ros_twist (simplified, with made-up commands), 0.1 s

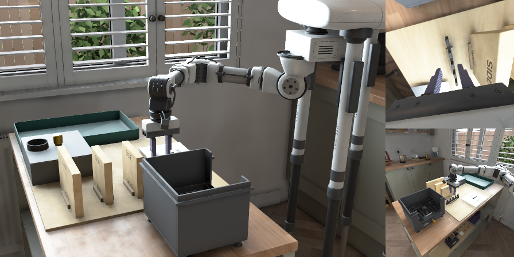R 746 128 118, 0 0 -100, 98 21 0, 38. Base. Camera 981 1533 711, -22 -92 -33, -97 23 1

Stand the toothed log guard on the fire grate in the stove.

twist: {linear: {x: 0.019, y: -0.024, z: -0.058}, angular: {x: 0.00, y: 0.00, z: 0.00}}
gripper: {position: 0.038}
cmd_vel: {linear: {x: 0.000, y: 0.000}, angular: {z: 0.00}}
